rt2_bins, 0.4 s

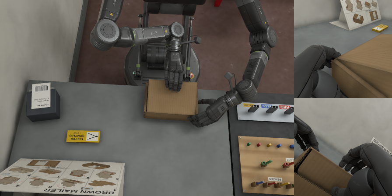R 465 21 853, 60 3 -80, 80 3 60, 41, tips 15 19 125, 21 75 126, 4 75 125, -12 74 122, -27 76 109. L 549 111 793, -17 -67 -72, -87 45 -21, 86, tips 15 4 124, 21 -98 125, 4 -97 125, -12 -98 121, -28 -98 105. Base. Camera 1014 -108 1920, -41 1 -91, -4 100 3

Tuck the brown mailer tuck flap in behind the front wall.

0 123 127 129 126 185 129 160 128 129 127 127 128 127 128 128 128 128 128 128 128 128 128 128 128 128 128 128 128 28 128 128 128 128 128 128 128 128 128 128 128 128 128 128 128 128 128 128
